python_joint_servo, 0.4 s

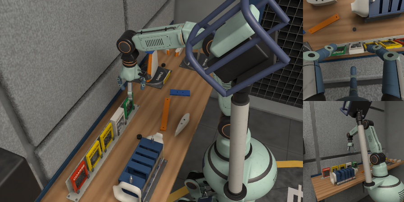R joints -4 3 96 0 72 -48, 423 27 300, -1 0 -100, 62 78 0, 80, tips 0 -54 147, 39 22 147, -39 22 147. Torso joints 227. Base. Camera -30 873 1148, 28 -67 -69, -92 -39 0
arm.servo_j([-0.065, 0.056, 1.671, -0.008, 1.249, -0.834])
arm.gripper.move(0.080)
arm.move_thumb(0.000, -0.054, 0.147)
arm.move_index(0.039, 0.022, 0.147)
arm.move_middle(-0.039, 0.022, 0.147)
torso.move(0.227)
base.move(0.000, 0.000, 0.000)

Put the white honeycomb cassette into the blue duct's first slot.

arm.servo_j([-0.066, 0.175, 1.627, -0.005, 1.173, -0.540])
arm.gripper.move(0.059)
arm.move_thumb(0.000, -0.039, 0.147)
arm.move_index(0.032, 0.019, 0.147)
arm.move_middle(-0.032, 0.019, 0.147)
